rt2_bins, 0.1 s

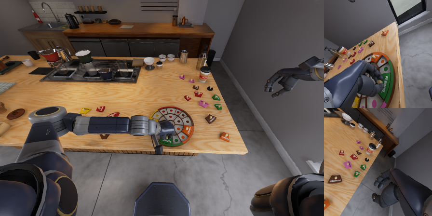R 483 -463 1221, 0 0 -100, 100 0 0, 20, tips 15 29 124, 24 64 125, 6 64 125, -10 40 66, -21 39 60. L 371 -17 986, 5 -2 -100, -51 86 -4, 6, tips 16 -35 125, 24 -56 125, 6 -56 125, -10 -41 65, -21 -39 58. Base. Camera 111 1 1531, 65 2 -76, 3 -100 0

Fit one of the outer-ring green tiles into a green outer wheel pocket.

0 128 128 128 128 128 128 202 128 128 128 128 128 128 128 128 128 128 128 128 128 128 128 128 128 127 128 128 128 249 128 128 128 128 128 128 128 128 128 128 128 128 128 128 128 128 128 128
